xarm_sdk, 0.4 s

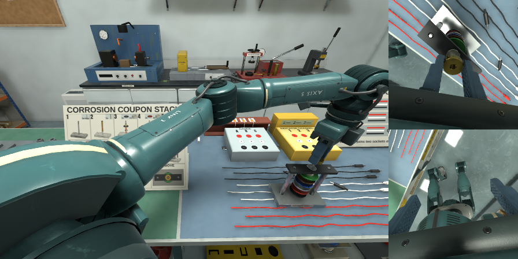R 335 -110 449, 0 0 -100, 0 -100 0, 110. L 562 35 187, -1 1 -100, 96 -28 -1, 29. Base. Head 44 34. Camera 93 61 496, 60 57 -56, 69 -72 0
right.set_servo_cartesian([335.0, -110.5, 449.3, -180.0, 0.0, 0.0])
right.set_gripper_position(850)
left.set_servo_cartesian([562.2, 35.2, 186.5, -179.2, -0.2, 74.0])
left.set_gripper_position(221)
base.move(0.0, 0.0, 0.0)
head.move(43.9, 34.1)

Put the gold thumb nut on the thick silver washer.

right.set_servo_cartesian([335.0, -110.5, 449.4, -180.0, 0.0, 0.0])
left.set_servo_cartesian([561.5, 35.7, 178.2, -179.2, -0.2, 74.0])
left.set_gripper_position(155)
base.move(-0.1, 0.2, 0.0)
